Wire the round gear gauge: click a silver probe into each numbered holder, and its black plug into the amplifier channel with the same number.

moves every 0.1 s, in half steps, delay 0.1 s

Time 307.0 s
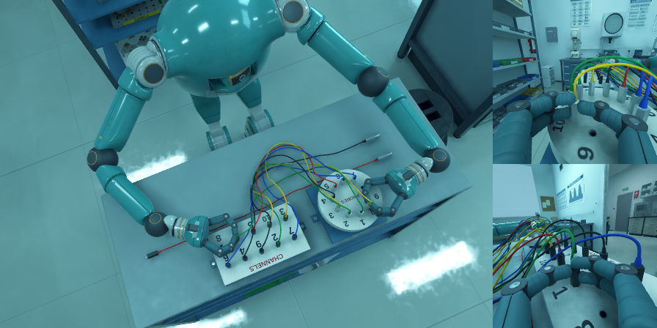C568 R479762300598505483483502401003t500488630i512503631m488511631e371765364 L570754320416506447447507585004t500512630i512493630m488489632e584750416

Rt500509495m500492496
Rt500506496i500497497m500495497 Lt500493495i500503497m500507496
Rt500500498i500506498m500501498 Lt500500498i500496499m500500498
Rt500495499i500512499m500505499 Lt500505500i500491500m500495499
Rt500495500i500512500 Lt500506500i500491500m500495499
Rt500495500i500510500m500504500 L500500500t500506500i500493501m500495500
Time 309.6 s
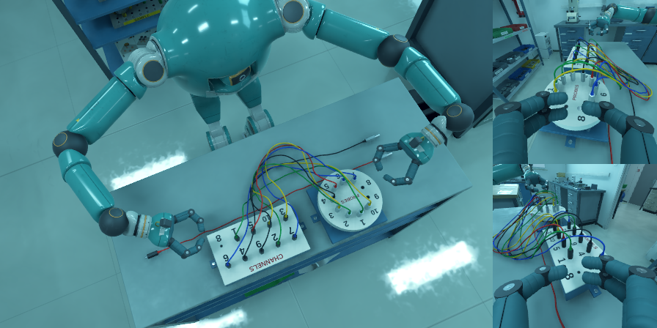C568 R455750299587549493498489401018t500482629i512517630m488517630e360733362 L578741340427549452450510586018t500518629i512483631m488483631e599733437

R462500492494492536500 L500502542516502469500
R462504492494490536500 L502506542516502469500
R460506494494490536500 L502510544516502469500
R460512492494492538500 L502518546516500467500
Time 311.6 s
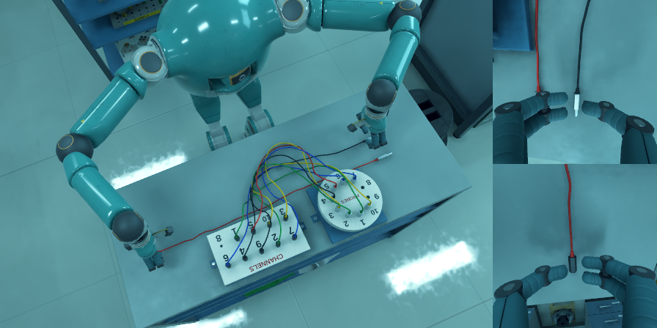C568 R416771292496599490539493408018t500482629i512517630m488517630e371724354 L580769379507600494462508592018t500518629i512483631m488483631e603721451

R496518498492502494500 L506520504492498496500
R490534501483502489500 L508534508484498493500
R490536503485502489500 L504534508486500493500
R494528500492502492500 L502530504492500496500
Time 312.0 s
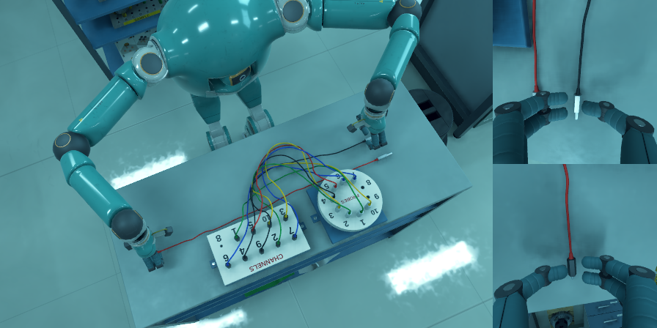C568 R415776292501599483537484409018t500482629i512517630m488517630e365725358 L581774380511599487462516591018t500518629i512483631m488483631e604721457

R500524498 L502526500
R500520500 L502520500
R500512500 L500510500
hold
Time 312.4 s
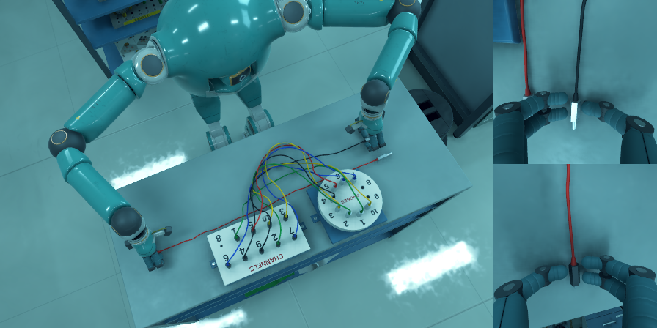C568 R415780292503598481537481409017t500482629i512517630m488517630e364726359 L582779380512598485462519591017t500517629i512483631m488483631e604722458

Rt500500501 Lt500501501
hold
Rt500504501i500496500m500496500 L500502500t500497501i500505500m500504500
Rt500505501i500495500m500495500 Lt500496501m500505500
Li500506500m500505500
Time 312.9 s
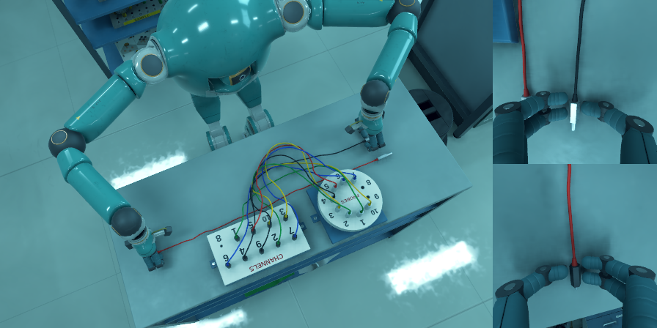C568 R415780292503598481536481409014t500484629i512515630m488515630e364726359 L582779380512598485462519591014t500515629i512485631m488485631e604722458

Rt500503500i500495500m500495500 Lt500497501i500506500m500505500
Rt500498500i500495500m500501500 Lt500502501i500506500m500499500
Rt500499500i500500499m500499500 Lt500501499i500501499m500501499
Rt500501499i500500499m500498499 Lt500497498i500503498m500504498
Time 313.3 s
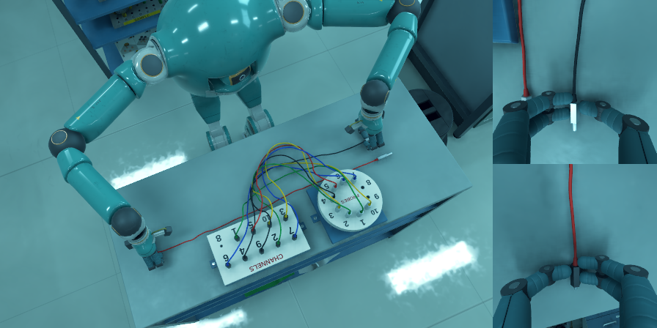C568 R415780292503598481537481409009t500486629i512511631m488513631e364726359 L582779380512598485462519591008t500514630i512490632m488487631e604722458

Rt500503499i500500499m500497499
hold
Ri500498500
R500502500 L500502500
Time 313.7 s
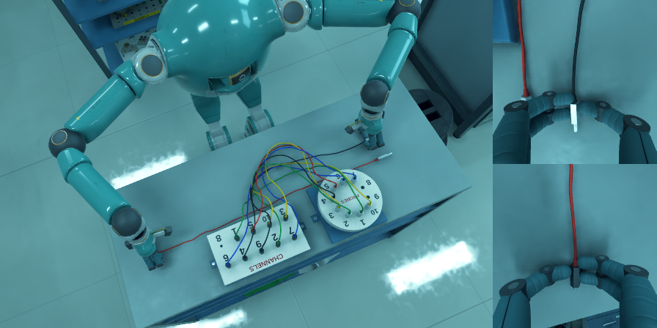C568 R415780292503598481537481409008t500487629i512511630m488513631e364726359 L582779380512598485462519591007t500513629i512490631m488488630e604722458

hold
Rm500497498
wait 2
R500492500i500498499m500497499 L500492500
R500480500500500498500t500502499 L500480498
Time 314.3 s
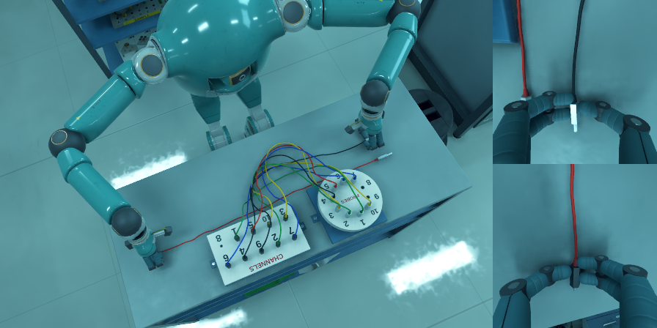C568 R415780292503598481537481409007t500487629i512511630m488512630e364726359 L582779380512598485462519591007t500513629i512490631m488488630e604722458

R504458500501500488500t500503499 L502460494495498510500
R506442500505502478500i500498499m500497499 L502444492489498521500t500497498i500503498m500504498
R512440501506504470500t500504498m500496499 L501438486485500527500t500496498
R520450501508504466500t500504498i500497499 L501442478483500529500m500505498
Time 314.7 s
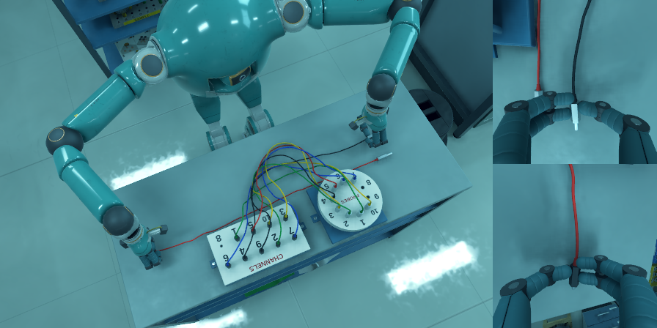C568 R416771292514598483533479408006t500487629i512510630m488512630e362723360 L582769379502598480459519589006t500513629i512491630m488489630e604718462

R526458501508502466500t500505498m500495498 L502446470484498531500t500495498i500504498
R528464501508504466500t500506497i500496498m500494497 L500450466484498531500m500506498
R528468503508504466500i500496498 L500452464484498531500t500494497i500505498m500506497
R530468502508504466500t500507496i500495498m500493497 L500454466484498533500t500493496
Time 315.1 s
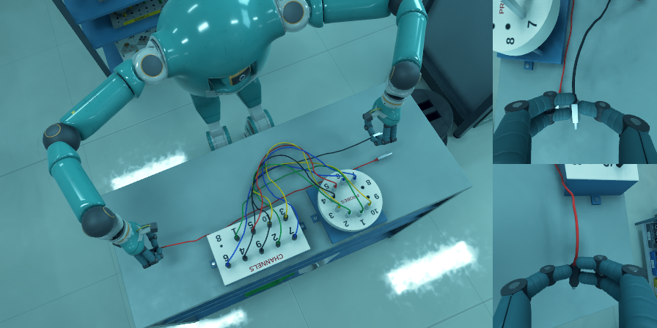C568 R422762293538592488525477406006t500488629i512509630m488512631e361723361 L581758372480593468454520586006t500513629i512492630m488489631e604717463

R530468502508504466500 L498454464484500533500t500492496i500505497m500507496
R532468502508502464500t500508495i500495497m500492496 L498454464484500531500i500506497m500508496
R532472502510502463500 L498456464484498531500
R532474502508504466500t500509495i500494497m500491496e496510502 L500458464484498531500t500491495m500509496
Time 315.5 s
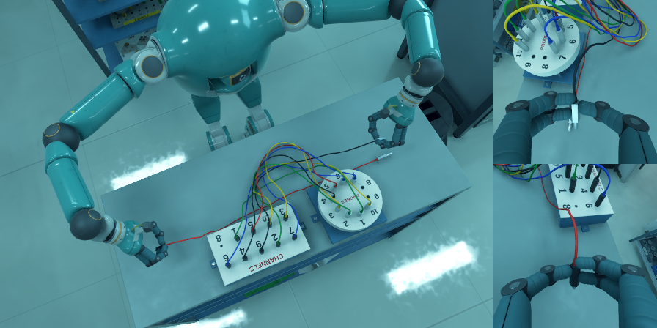C568 R430754293561579492516478404005t500488629i512509630m488512631e360725362 L580747364459580457449519584005t500512630i512492630m488489631e604719461

R534478502508504466500e496508502 L500464460484498531500t500490494i500507496
R536480504508504466500t500510494i500493497m500490495 L498470458484498531500m500510495
R538486504508504466500 L496480456484498531500t500489493i500508495m500511494e499522480
R540490504508504464500t500512493i500493496m500489494 L496486456484498531500
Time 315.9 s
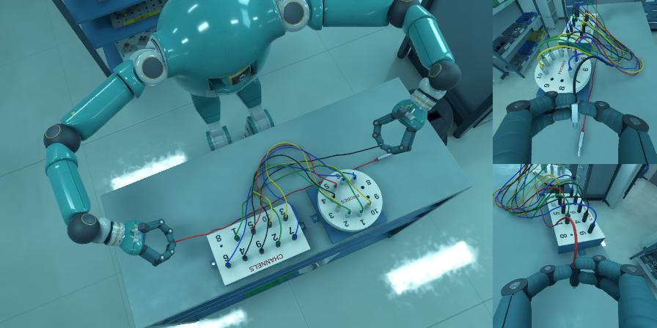C568 R438749294579561494508481402005t500488630i512508630m488511631e359728363 L580739355443563447444516581005t500512630i512493630m488489631e604724456

R542496504508504464500 L498494454484498531500
R542500504508504466500 L498500452484500531500
R546504504508504466500 L495504450482500531500
R546506504508504466500t500512492i500492496m500488494e514568497 L495506448484498531500
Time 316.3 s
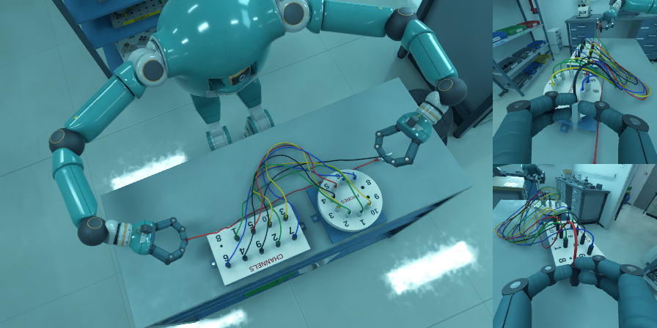C568 R448748295592539495500486401004t500488630i512507630m488512631e360737363 L579737345431541441440513579005t500512630i512493630m488489631e603733449

R546506504508504464500e522582497 L493508448484498531500
R546510504508504466500e530592500 L489510448484498531500
R550520501507502472500e540590500 L482522453487498525500e474564459
R554530499505502480500e544576498 L472530457491498518500
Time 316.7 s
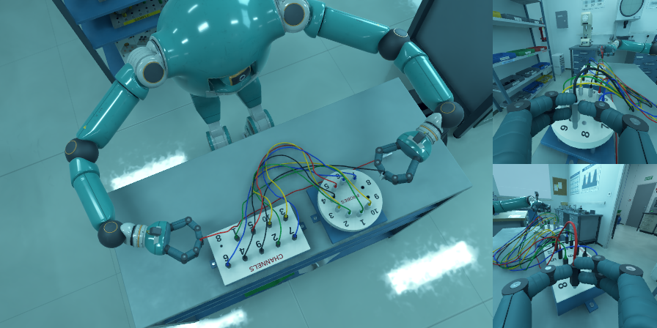C568 R459750296599514494495492400004t500488630i512507630m488511631e366756363 L577739333425517436437508577004t500512630i512493630m488489631e598746439

R544536498501502488500 L472538469495498510500
R528534499500502494500 L481532481496500504500
R514522501 L490520493498500502500
L496508498
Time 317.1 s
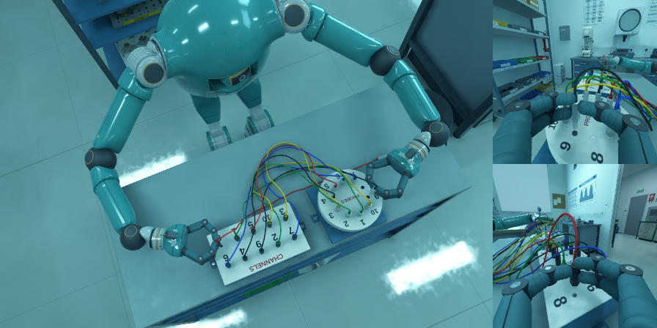C568 R467757295600506493493494400004t500488630i512507630m488511631e371764363 L572745327424509436436506577004t500512630i512493630m488489631e595752436

R500500500
hold
hold
R500508500498500504500 L500508500502500496500
R498514500496500508500 L500514498502500494500
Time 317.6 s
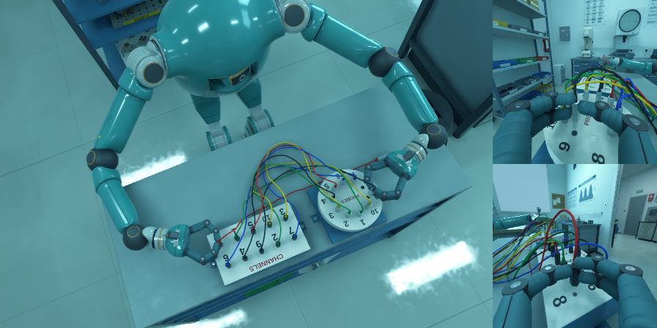C568 R467757295600507493493494400004t500488630i512507630m488511631e371764363 L572746327424509435436506576004t500512630i512493630m488489631e595752436

R500514500 L500514498
R500512500 L500512500
R500512500 L502512500
R500510500 L500512500
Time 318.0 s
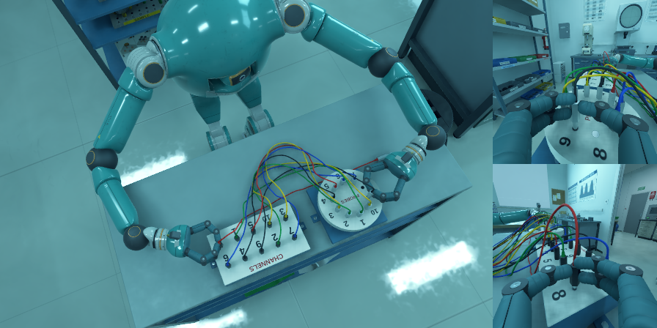C568 R467760295599510493494492401004t500488630i512507630m488511631e371764363 L572749327424511435436507576004t500512630i512493630m488489631e595753436

R500514500 L500514500
R498518500 L502516500
R498520500 L502520500
R500522500 L502522500
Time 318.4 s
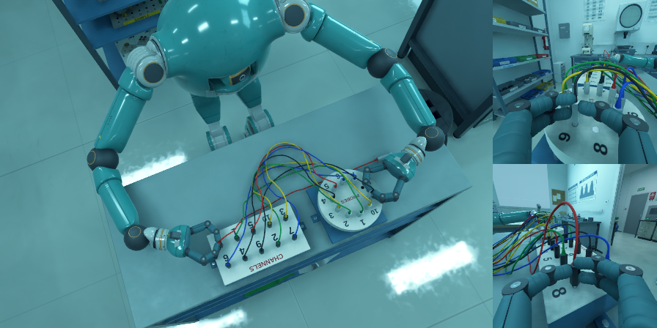C568 R467761295599509493494492401004t500488630i512507630m488511632e372765363 L572752327424511435436508576004t500512630i512493630m488489631e594755436

R500526500 L502522500
R500528498 L502526500
R500532498 L502532500
R500536498 L502536500t500488493i500508496m500512494
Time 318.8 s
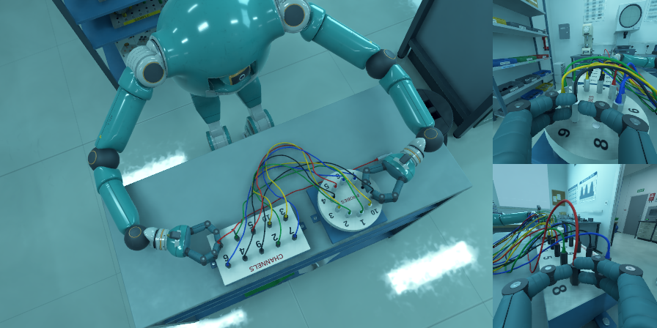C568 R467762296599509493493491401004t500488630i512507630m488511632e372766364 L572753327424510435436508576004t500512630i512493630m488489631e593756436

hold
hold
R500520498 L502520500
R500512498 L502512498
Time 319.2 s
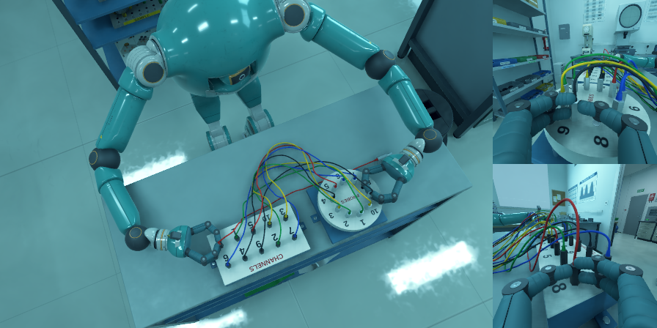C568 R467763296599508493493492401004t500488630i512507630m488511632e372766363 L572754328424510435436508576004t500512630i512493630m488488632e593756436

R502506498 L500506498
R502502498 L500500498
R502500500
hold
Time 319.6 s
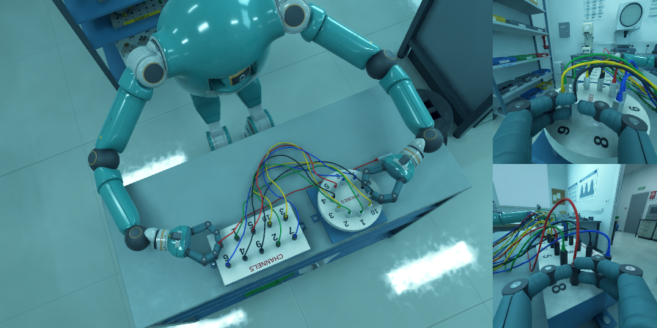C568 R467762295599510493494492400004t500488630i512507630m488511632e372766363 L572754327424511435436507576004t500512630i512493630m488489632e594756436

Lt500487491i500509495m500513493
hold
Rt500513492 Lt500488492m500512493
Rt500508494i500496497m500492495 Lt500492494i500504497m500508495
Rt500500497i500504499m500499497 Lt500500497i500497499m500501497
Rt500495500i500509501m500505499 Lt500505499i500491500m500495499
Rt500494500i500509501m500505499 Lt500506499i500491500m500494499
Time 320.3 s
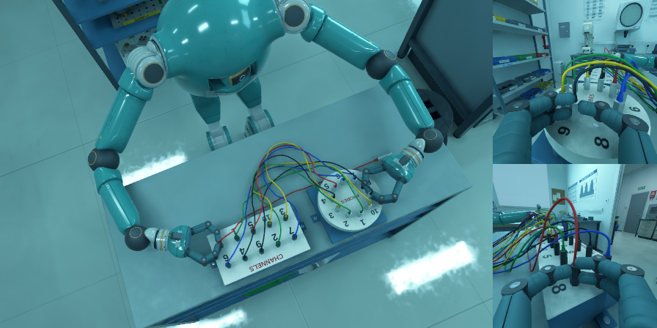C568 R467762295599510493494492401007t500487629i512510629m488512630e372766363 L572754327424511435436507576008t500513629i512490630m488488630e594756436

Rt500494500i500509501m500506500 Lt500506500i500491501m500494500
Rt500497500i500504500m500503500 Lt500503500i500496500m500497500
Ri500501500m500501500 Lt500500501i500499500
Lm500501500
Rt500501500 Lt500499500
hold
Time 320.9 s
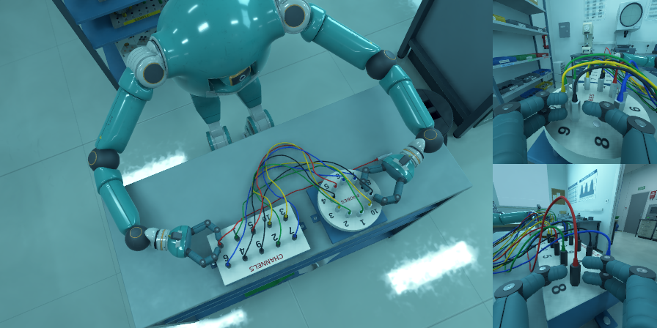C568 R467762295599510493494492401018t500482629i512517630m488517630e372766363 L572754327424511435436507576018t500518629i512483630m488484630e594756436

hold
L500498500
R498496500 L504486502
R498492500 L510470507
R498490500 L521458521e517472515
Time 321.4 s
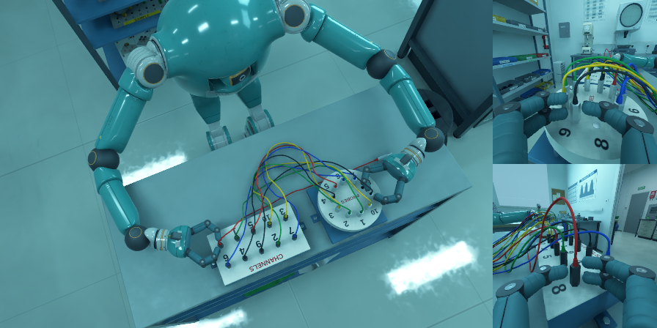C568 R467762295599510493494492400018t500483629i512517630m488517630e372765363 L573751328424511435436507576017t500518629i512483630m488484630e594754436

R496488500 L532454532502500498500e519472519
R494486500 L528464533507502488500e515472517
R492486500 L520478529515504477500
R488484501 L513484525519504471500
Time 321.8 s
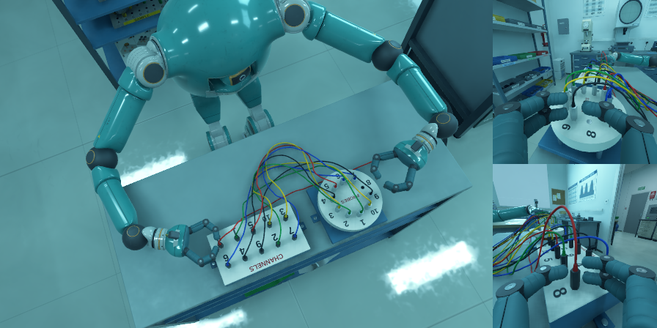C568 R466759296599510493494492401018t500483629i512517630m488517630e371764363 L579743335425521437438509578017t500518629i512483630m488484630e598747440

R484484501 L509488526518502467500
R484484501 L509492526518502467500
R484482503 L509492524518504469500
R482482503 L507494524520504469500
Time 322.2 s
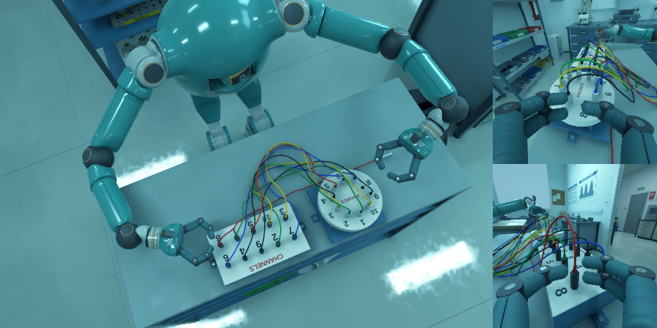C568 R463755296599510493493492401018t500483629i512517630m488517630e368762364 L581742340432547444442512580017t500518629i512483630m488484630e601736442

R480482501e484482503 L505496524520504467500
R480484503 L505500524520504467500
R480484503 L507504524518504467500
R478482505 L507512526518504467500
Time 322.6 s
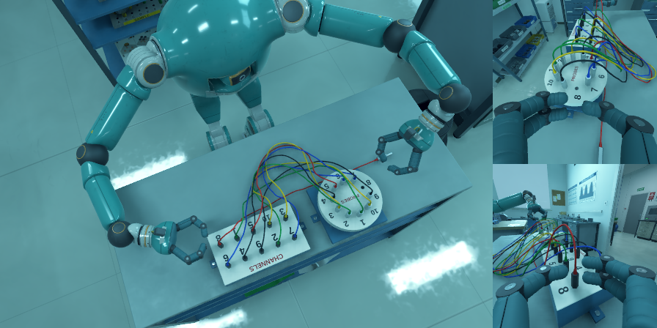C568 R458751296599510493493492401018t500483629i512517630m488517630e365759365 L582742346445570454447514584017t500518629i512483630m488484630e601728441

R478480505 L507520528520504469500
R478480505 L507526528520504469500
R478482505 L505532526520504467500
R476480507e490496507 L505534526518504467500
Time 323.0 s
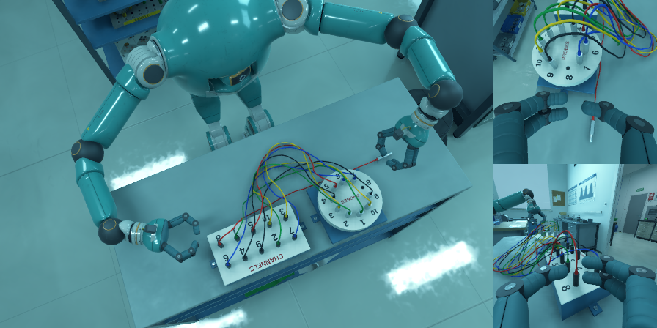C568 R453747298599510493493492401018t500483629i512517630m488517630e362756367 L584748352464587467453513587017t500518629i512483630m488484630e601724441

R476482507e494504506 L505534526518504469500e500480500
R476482505e492502506 L505534526520504469500e498480496
R478482507 L505536526520504467500
R478480507 L505540524518504467500
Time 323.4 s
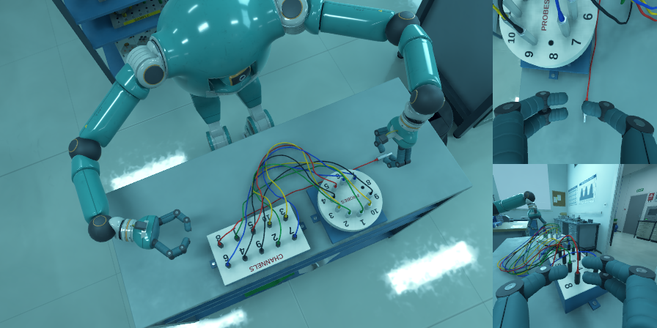C568 R448743299599510493493492401018t500483629i512517630m488517630e359756368 L586756358486597481458511590017t500518629i512483630m488484630e600721440

R476480507 L505542522518504469500
R476480505 L505552520517504473500
R480484505e494496504 L503556516513502477500
R488490503e500502502 L501540510509502488500
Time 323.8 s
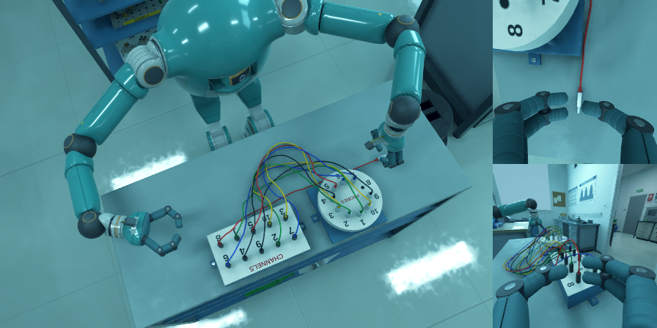C568 R443739300599510493493493400018t500483629i512517630m488517630e357754370 L587767362506600493462508592017t500518629i512483630m488484630e600723438

L500514504504500496500
hold
hold
R500500500 L504518502490500497500
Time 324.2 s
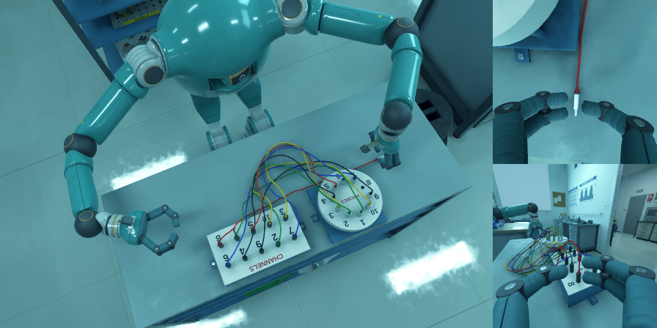C568 R443738300599510493493492400018t500483629i512517630m488517630e357754370 L588769363508600495462508592017t500518629i512483630m488484630e599723438

L508536504482500493500
L506538506484500495500
L504530504490500497500
L502524502
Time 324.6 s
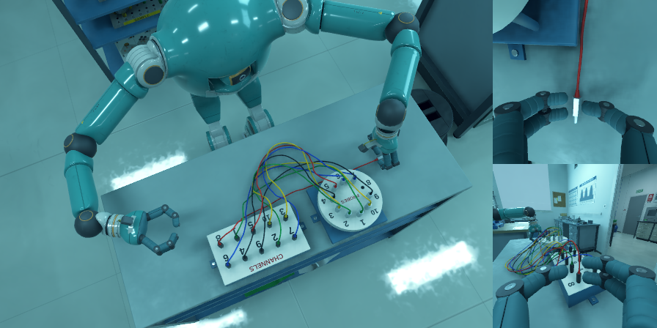C568 R443738301599510493494492400018t500483629i512517630m488517630e357754370 L589776364512598484463519591017t500518629i512483630m488484630e602725444

L500520500
L500512500
hold
Lt500501501
hold
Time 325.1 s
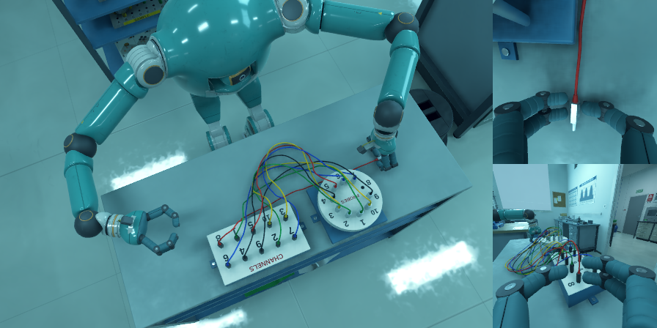C568 R443738300599510493493492400018t500483629i512517630m488517630e357754370 L589779364512598484463519591017t500517629i512483630m488484630e602726445

Lt500497501i500504500m500504500
L500502500t500496501i500505500m500505500
hold
Lt500497500i500505500m500505500
Lt500502500i500505500m500499500
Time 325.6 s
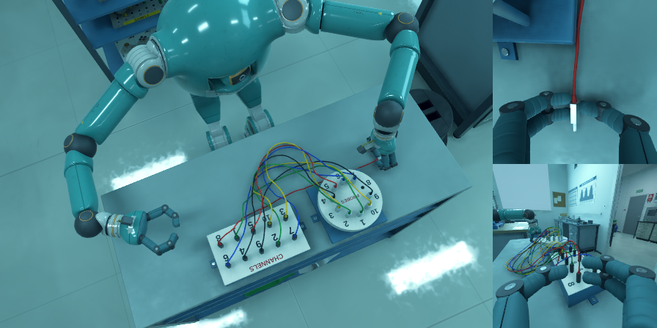C568 R443738300599510493493492400018t500483629i512517630m488517630e357754370 L589779364512598484463519591009t500513629i512488630m488488631e602726445

Li500505500m500499500
Li500505500
Li500505500
Li500505500
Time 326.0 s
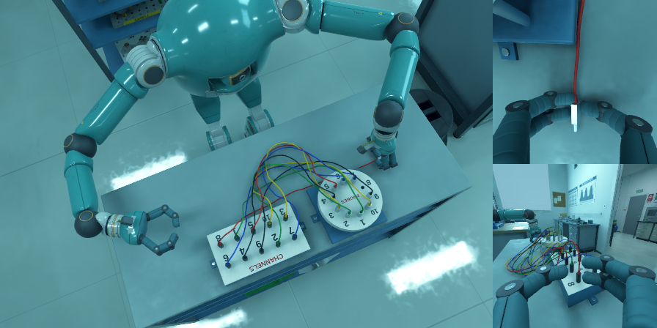C568 R443738300599510493493492400018t500483629i512517630m488517630e357754370 L589779364512598484463519591009t500515629i512493631m488487631e602726445

Li500505500
L500504500i500506500
Lt500499501i500503500
L500502502t500497499i500502498m500502499
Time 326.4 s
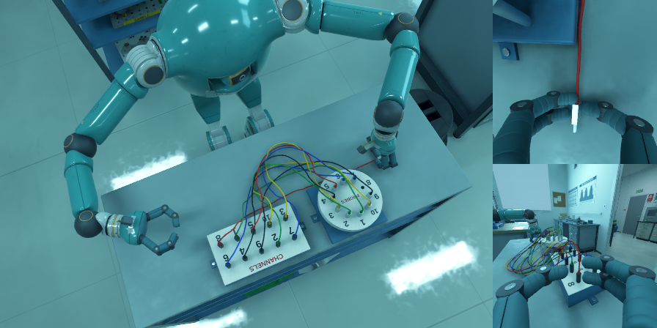C568 R443738300599510493493492400018t500483629i512517630m488517630e357754370 L589779363512598484463520591008t500516629i512495632m488487631e602726445

Lt500495499i500503498m500504499
hold
hold
Li500504498
hold
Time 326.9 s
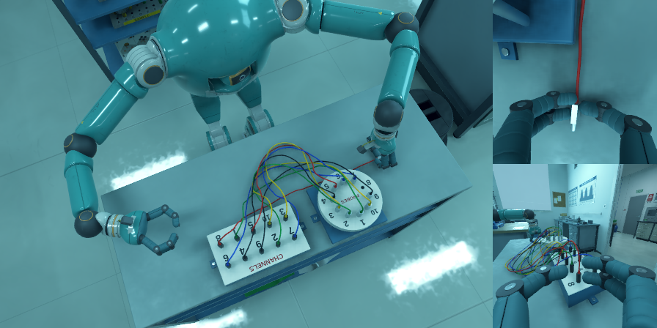C568 R443738300599510493493492400018t500483629i512517630m488517630e357754370 L589779364512598484463519591006t500514629i512495631m488488631e602726445

hold
L500492498
L500478498498500504500
L500454496493500512500
L500438496489498523500t500495498i500505498m500503498
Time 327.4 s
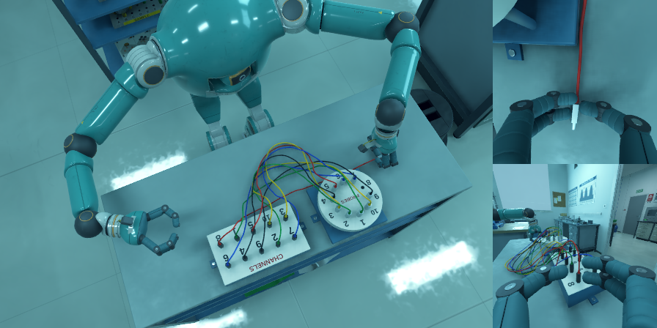C568 R443738300599510493494493400018t500483629i512517630m488517630e357754370 L589774363508598482462520590006t500514629i512495631m488488631e602724446

L498434492486498531500i500505497m500504498
L495440486484498533500i500506497
L493446484484498533500t500494497m500505497
L493448482482498535500
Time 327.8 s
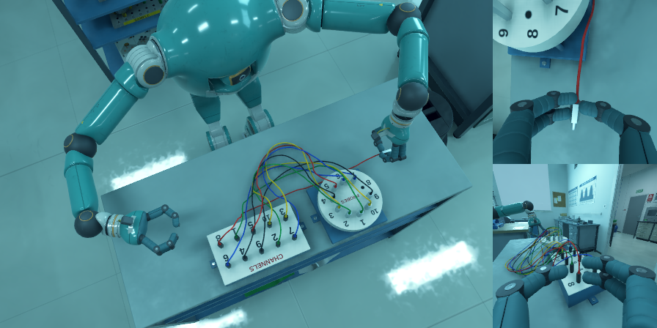C568 R443738300599510493494492400018t500483629i512517630m488517630e357754370 L587760361486594471456521587005t500514629i512495632m488488631e603721450

L491448480482500535500t500493497i500507496m500506497
L491450480482500533500
L491450480484498533500t500492495i500508495m500507496
L491452482484498535500
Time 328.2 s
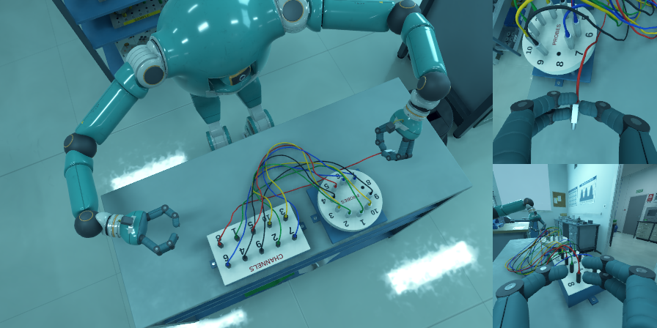C568 R443738300599510493493492400018t500483629i512517630m488517630e357754370 L585748356463583458450520584004t500513629i512495632m488488631e603722452

L491454480482498535500
L489458479482498533500e502506498
L487468477484498533500
L487478475482498535500
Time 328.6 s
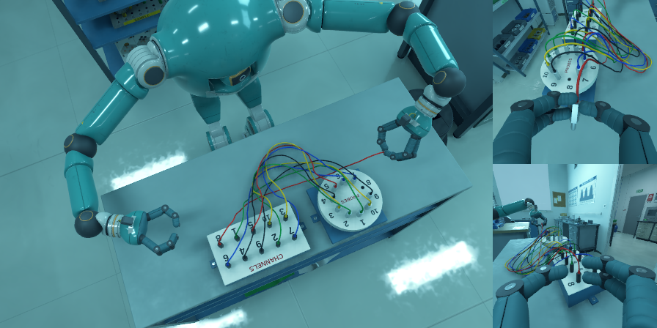C568 R443739300599510493494493400018t500483629i512517630m488517630e357755370 L582739351444565448444517581004t500513629i512495632m488488631e603724452

L487488475482498535500
L487500477484500535500
L485504475482500533500
L485506473482498533500
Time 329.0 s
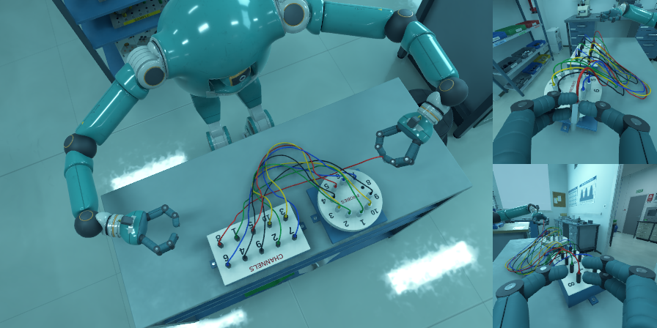C568 R443738300599510493493492400018t500483629i512517630m488517630e357755370 L579737346431541441440513579004t500513629i512495632m488488631e603732451

L483508473484498535500
L481510473484498533500e485570483
L472518467485498527500e479576477
L466530466489500521500e473576471
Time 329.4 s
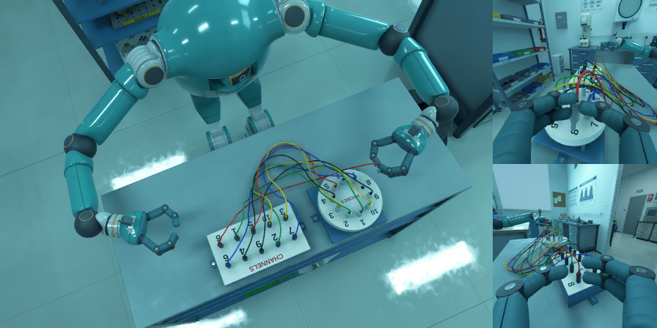C568 R443738300599510493493492401018t500483629i512517630m488517630e357754370 L574739339425516436437508577004t500513629i512495632m488488631e600746447

L468538470493500514500e477560475
L477536479
L488524491498500502500
hold
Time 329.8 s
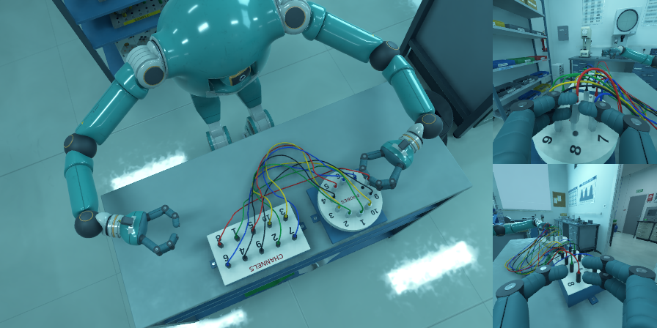C568 R443738300599510493493493400018t500483629i512517630m488517630e357755370 L569746334424509436436506577004t500513629i512495632m488488631e597756443

hold
hold
L500508500504500508500
L500514500509500516500
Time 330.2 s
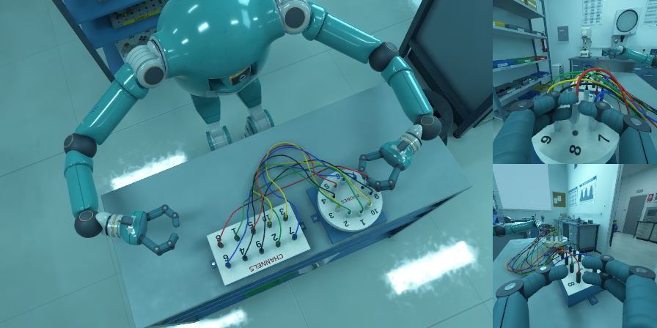C568 R443738300599510493494492400018t500483629i512517630m488517630e357755370 L569747334424508436436504577004t500513629i512495632m488488631e596756443

L500514500507500512500
L500510500
L500512500
L500514500
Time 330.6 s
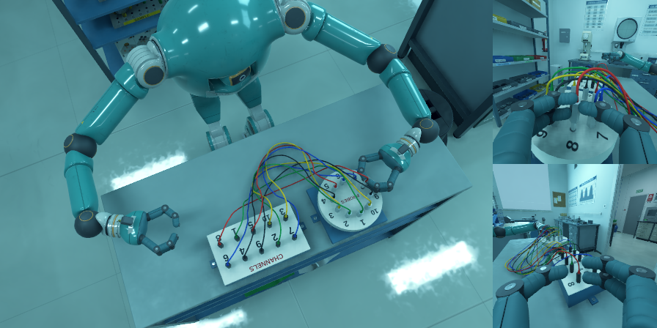C568 R443738300599510493493492400018t500483629i512517630m488517630e357755370 L569749334423506436436499577004t500513629i512495631m488488631e596758443

L500514500
L500518500
L502522500t500490495i500509495m500509496
L502524500t500489494i500510494m500510495
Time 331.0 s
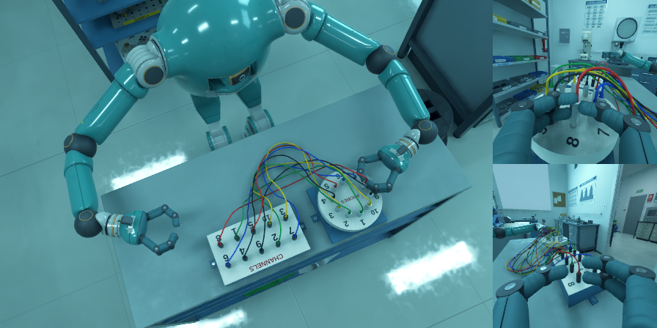C568 R443738300599510493493492400018t500483629i512517630m488517630e357755370 L569752334423505436436499577004t500513629i512496631m488488631e595760443

L500522500t500488493i500511493m500511494
L500528502
L502532500
L502536500
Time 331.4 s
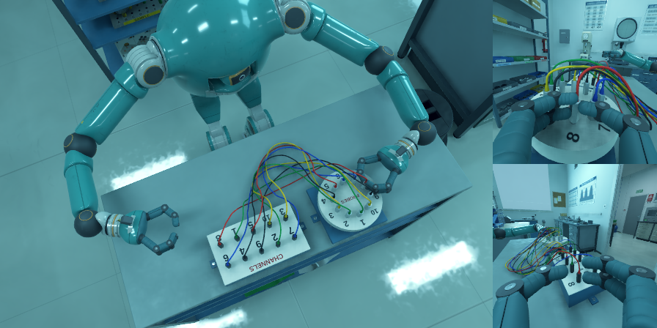C568 R443738301599510493493492401018t500483629i512517630m488517630e357755370 L569753335423505436436500577004t500513629i512496631m488489631e594761443

hold
hold
L500518500
L500510500
L500504500
